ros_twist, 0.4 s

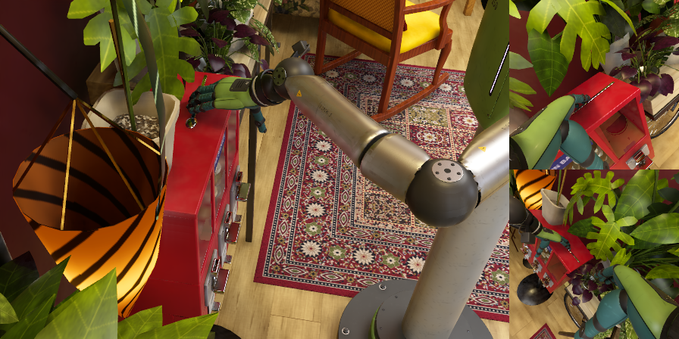R 485 -140 1258, 0 0 -100, 98 21 0, 96, tips 15 -12 123, 21 106 124, 4 106 125, -13 107 122, -28 104 102. L 632 70 1046, 11 -27 -95, -92 34 -21, 96, tips 14 24 118, 24 -126 114, 4 -132 118, -15 -127 112, -33 -115 95. Camera 589 981 1739, -1 -73 -68, -100 -2 3

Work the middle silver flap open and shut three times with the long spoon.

right_twist: {linear: {x: 0.000, y: 0.000, z: 0.000}, angular: {x: 0.00, y: 0.00, z: 0.00}}
right_gripper: {position: 0.096}
right_thumb: {thumb_x: 0.000, thumb_y: 0.000, thumb_z: 0.000}
right_index: {index_x: 0.000, index_y: 0.000, index_z: 0.000}
right_middle: {middle_x: 0.000, middle_y: 0.000, middle_z: 0.000}
right_ring: {ring_x: 0.000, ring_y: 0.000, ring_z: 0.000}
right_little: {little_x: 0.000, little_y: 0.000, little_z: 0.000}
left_twist: {linear: {x: -0.003, y: 0.002, z: 0.000}, angular: {x: 0.00, y: 0.00, z: -0.03}}
left_gripper: {position: 0.096}
left_thumb: {thumb_x: 0.000, thumb_y: 0.000, thumb_z: 0.000}
left_index: {index_x: 0.000, index_y: 0.000, index_z: 0.000}
left_middle: {middle_x: -0.003, middle_y: 0.006, middle_z: 0.004}
left_ring: {ring_x: 0.000, ring_y: 0.000, ring_z: 0.000}
left_little: {little_x: 0.000, little_y: 0.000, little_z: 0.000}
